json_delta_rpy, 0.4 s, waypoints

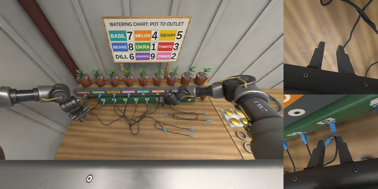R 577 -154 87, 41 29 -86, -4 -94 -34, 27. L 417 408 133, 7 8 -99, 78 -63 0, 27. Base. Head 0 52. Camera 125 -1 780, 62 0 -79, 0 -100 0

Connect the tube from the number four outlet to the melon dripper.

{"right": {"position": {"x": -6.0, "y": 26.9, "z": 9.6}, "rotation": {"roll": -3.5, "pitch": 10.2, "yaw": -25.2}}, "left": {"position": {"x": 0.2, "y": 0.4, "z": -0.3}}, "base": {"forward": -0.1, "left": 0.0, "turn_left": 0.0}}
